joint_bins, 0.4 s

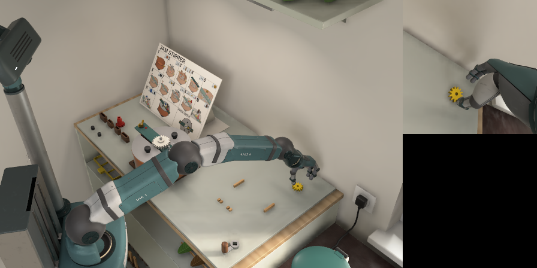R joints -17 62 50 30 0, 797 235 62, 0 0 -100, 96 29 0, 54, tips 15 12 124, 24 81 126, 6 81 126. Torso joints 624. Base. Camera 299 -886 1270, 9 76 -64, 99 -15 -4

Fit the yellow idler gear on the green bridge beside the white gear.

127 129 145 110 128 143 128 128 128 128 128 128 128 128 128 128 128 128 128
